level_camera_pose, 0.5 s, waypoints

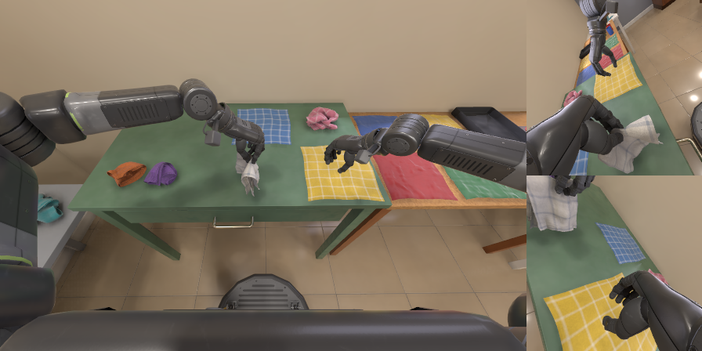R 236 462 391, -1 100 1, -57 -1 82, 32, tips 15 24 124, 21 70 125, 4 70 126, -13 71 122, -28 72 109. L -35 409 372, -1 100 0, -97 -1 -23, 0, tips 15 -37 125, 23 -50 126, 5 -51 126, -13 -47 122, -28 -49 109. Base. Head 0 52. Camera 1415, 0 80 60, 100 0 0
R559615348499600501443499582032t500500500i500500500m500500500r500500500l500500500 L491602343499600500403499477000t500500500i500500500m500500500r500500500l500500500 B500500500 E500500

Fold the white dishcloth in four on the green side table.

L481600341499600499416499446000t504468485i496515493m500510495r500499500l500499500
